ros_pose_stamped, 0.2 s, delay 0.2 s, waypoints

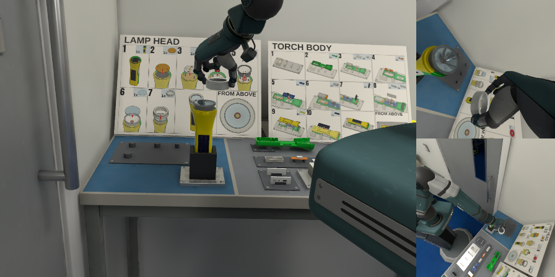R 616 36 197, 36 -41 -84, 75 66 0, 33, tips 15 13 124, 15 78 125, 6 45 63. Camera -135 470 372, 82 -45 -34, -47 -88 4
pose: {position: {x: 0.6163, y: 0.0356, z: 0.1968}, orientation: {x: 0.397, y: 0.873, z: -0.118, w: 0.260}}
gripper: {position: 0.0331}
thumb: {thumb_x: 0.0152, thumb_y: 0.0135, thumb_z: 0.1242}
index: {index_x: 0.0154, index_y: 0.0785, index_z: 0.1254}
middle: {middle_x: 0.0064, middle_y: 0.0446, middle_z: 0.0632}

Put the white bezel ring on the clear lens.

pose: {position: {x: 0.5552, y: 0.0915, z: 0.2115}, orientation: {x: 0.341, y: 0.896, z: -0.102, w: 0.265}}
gripper: {position: 0.0177}
thumb: {thumb_x: 0.0155, thumb_y: 0.0243, thumb_z: 0.1232}
index: {index_x: 0.0163, index_y: 0.0679, index_z: 0.1243}
middle: {middle_x: 0.0064, middle_y: 0.0446, middle_z: 0.0631}
